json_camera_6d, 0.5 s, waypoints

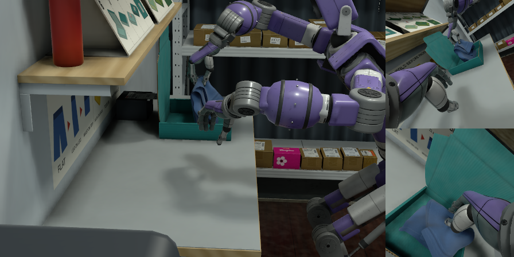R 32 -152 1979, 7 94 32, -100 7 3, 1, tips 19 45 121, 22 62 126, 3 59 125, -13 54 122. L 61 13 1632, -22 78 58, 41 62 -67, 45, tips 15 -17 125, 21 -77 126, 4 -77 126, -13 -77 122. Base. Camera 655, 1 -94 -33
{"right": {"position": [0.032, -0.152, 1.979], "rotation": [-0.009, 0.325, -0.946, -0.997, 0.067, 0.032], "gripper": 0.001, "thumb": [0.019, 0.045, 0.121], "index": [0.022, 0.062, 0.126], "middle": [0.003, 0.059, 0.125], "ring": [-0.013, 0.054, 0.122]}, "left": {"position": [0.061, 0.013, 1.632], "rotation": [0.883, -0.091, 0.461, 0.413, 0.617, -0.670], "gripper": 0.045, "thumb": [0.015, -0.017, 0.125], "index": [0.021, -0.077, 0.126], "middle": [0.004, -0.077, 0.126], "ring": [-0.013, -0.077, 0.122]}, "base": [0.000, 0.000, 0.000]}

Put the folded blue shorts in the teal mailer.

{"right": {"position": [-0.002, -0.114, 1.991], "rotation": [-0.044, 0.331, -0.943, -0.998, -0.045, 0.031], "gripper": 0.000, "thumb": [0.021, 0.077, 0.101], "index": [0.019, 0.032, 0.112], "middle": [0.004, 0.046, 0.119], "ring": [-0.013, 0.052, 0.122]}, "left": {"position": [0.062, 0.013, 1.632], "rotation": [0.883, -0.091, 0.461, 0.413, 0.617, -0.670], "gripper": 0.045, "thumb": [0.015, -0.016, 0.125], "index": [0.021, -0.076, 0.126], "middle": [0.004, -0.076, 0.126], "ring": [-0.013, -0.077, 0.122]}, "base": [0.000, 0.000, 0.000]}
